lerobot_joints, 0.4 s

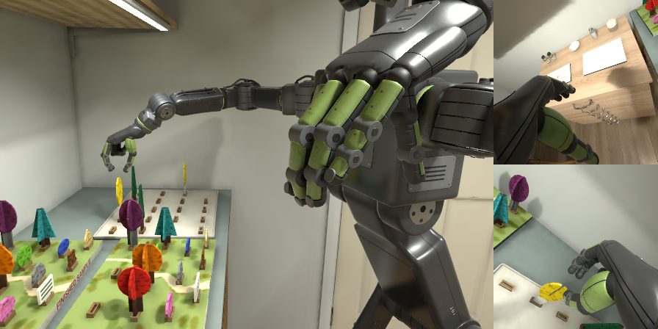R joints 85 82 -90 96 60 -47 43, 522 -502 1013, 13 -3 -99, 95 -28 14, 26, tips 15 26 124, 24 68 126, 6 68 126, -10 40 66, -21 39 60. L joints 100 88 -60 126 -89 93 -143, 358 359 1204, 0 0 -100, -100 0 0, 96, tips 15 12 123, 21 -106 124, 4 -106 125, -13 -107 122, -28 -104 102. Torso joints 469. Base. Camera 553 587 1282, -36 -90 -24, -93 37 2
{"right_j1.pos": 84.5, "right_j2.pos": 82.1, "right_j3.pos": -90.1, "right_j4.pos": 95.7, "right_j5.pos": 60.4, "right_j6.pos": -47.3, "right_j7.pos": 42.7, "right_grip.pos": 27, "right_thumb_x.pos": 14.7, "right_thumb_y.pos": 26.3, "right_thumb_z.pos": 124.3, "right_index_x.pos": 23.8, "right_index_y.pos": 67.5, "right_index_z.pos": 125.5, "right_middle_x.pos": 6.2, "right_middle_y.pos": 67.6, "right_middle_z.pos": 125.5, "right_ring_x.pos": -9.6, "right_ring_y.pos": 40.4, "right_ring_z.pos": 65.8, "right_little_x.pos": -20.9, "right_little_y.pos": 39.2, "right_little_z.pos": 59.5, "left_j1.pos": 99.8, "left_j2.pos": 88.1, "left_j3.pos": -60.3, "left_j4.pos": 125.7, "left_j5.pos": -89.2, "left_j6.pos": 92.6, "left_j7.pos": -142.7, "left_grip.pos": 100, "left_thumb_x.pos": 15.0, "left_thumb_y.pos": 12.0, "left_thumb_z.pos": 123.1, "left_index_x.pos": 21.1, "left_index_y.pos": -105.6, "left_index_z.pos": 124.2, "left_middle_x.pos": 4.0, "left_middle_y.pos": -106.2, "left_middle_z.pos": 125.3, "left_ring_x.pos": -12.6, "left_ring_y.pos": -106.9, "left_ring_z.pos": 121.5, "left_little_x.pos": -28.2, "left_little_y.pos": -104.4, "left_little_z.pos": 102.2, "t1.pos": 469.0, "forward.pos": 0.0, "left.pos": 0.0, "turn_left.pos": 0.0}

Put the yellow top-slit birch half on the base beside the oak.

{"right_j1.pos": 83.8, "right_j2.pos": 81.9, "right_j3.pos": -90.4, "right_j4.pos": 95.6, "right_j5.pos": 58.3, "right_j6.pos": -47.4, "right_j7.pos": 45.7, "right_grip.pos": 28, "right_thumb_x.pos": 14.6, "right_thumb_y.pos": 26.4, "right_thumb_z.pos": 124.3, "right_index_x.pos": 23.5, "right_index_y.pos": 68.1, "right_index_z.pos": 125.7, "right_middle_x.pos": 6.2, "right_middle_y.pos": 67.6, "right_middle_z.pos": 125.5, "right_ring_x.pos": -9.7, "right_ring_y.pos": 40.5, "right_ring_z.pos": 65.3, "right_little_x.pos": -21.5, "right_little_y.pos": 39.3, "right_little_z.pos": 59.0, "left_j1.pos": 99.9, "left_j2.pos": 88.2, "left_j3.pos": -60.3, "left_j4.pos": 125.7, "left_j5.pos": -89.2, "left_j6.pos": 92.6, "left_j7.pos": -142.7, "left_grip.pos": 100, "left_thumb_x.pos": 15.0, "left_thumb_y.pos": 12.0, "left_thumb_z.pos": 123.1, "left_index_x.pos": 21.1, "left_index_y.pos": -105.6, "left_index_z.pos": 124.2, "left_middle_x.pos": 4.0, "left_middle_y.pos": -106.2, "left_middle_z.pos": 125.3, "left_ring_x.pos": -12.6, "left_ring_y.pos": -106.9, "left_ring_z.pos": 121.5, "left_little_x.pos": -28.2, "left_little_y.pos": -104.4, "left_little_z.pos": 102.2, "t1.pos": 469.0, "forward.pos": -0.1, "left.pos": -0.1, "turn_left.pos": 0.0}
